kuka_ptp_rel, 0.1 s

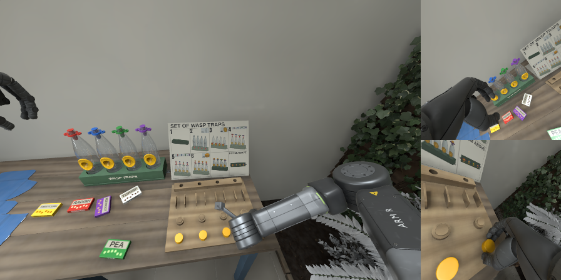R joints 78 28 -119 122 40 -99 148, 342 -148 26, 0 0 -100, 73 -68 0, 33, tips 15 23 124, 24 70 125, 7 70 125, -10 40 66, -21 39 59. L joints 112 78 -62 101 86 -104 26, 380 440 483, 0 0 -100, -100 -9 0, 32, tips 15 -23 124, 24 -70 125, 6 -71 125, -10 -40 66, -22 -39 60. Torso joints 357. Base. Head 0 36. Camera 82 2 644, 81 0 -59, 0 -100 0

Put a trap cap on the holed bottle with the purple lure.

R: GRIP(29.3)
R: SET_thumb({thumb_x -0.5, thumb_y 1.5, thumb_z 0.0})
R: SET_index({index_x 0.0, index_y -3.3, index_z 0.0})
R: SET_middle({middle_x 0.0, middle_y -3.5, middle_z 0.0})
R: SET_ring({ring_x -0.9, ring_y 0.2, ring_z -0.4})
L: GRIP(32.9)
